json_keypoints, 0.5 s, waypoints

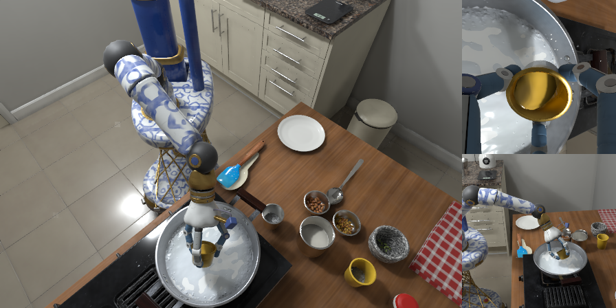R 696 241 232, 67 -1 -75, 28 -93 26, 48, tips 0 -31 146, 28 17 146, -28 16 146. Camera 902 328 965, -58 -3 -82, -2 100 -2
{"arm": {"points": [616.3, 242.3, 321.9, 686.8, 272.8, 223.7, 705.5, 209.8, 241.0], "thumb": [0.0, -30.8, 146.2], "index": [28.0, 16.7, 145.7], "middle": [-28.2, 16.3, 146.4]}}

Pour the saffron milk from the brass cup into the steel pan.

{"arm": {"points": [591.6, 246.7, 298.4, 687.4, 266.2, 224.0, 697.7, 217.6, 243.5], "thumb": [0.0, -17.0, 141.2], "index": [12.3, 6.9, 139.1], "middle": [-11.1, 6.4, 139.4]}}
